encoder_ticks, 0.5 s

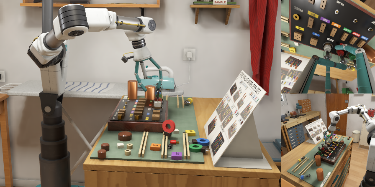R joints 133 50 -121 110 -75 70 152, 518 -151 157, 25 10 -96, 11 98 13, 68, tips 0 53 155, 29 16 199, -31 17 198. Torso joints 312. Base. Camera 619 -1799 527, -9 97 -23, 100 9 1
3564,2613,673,3302,1193,2842,3775,68,0,53,155,29,16,199,-31,17,198,312,0,0,2048

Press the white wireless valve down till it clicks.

3548,2604,666,3291,1196,2842,3768,62,0,54,155,29,16,199,-19,17,204,311,0,0,2048
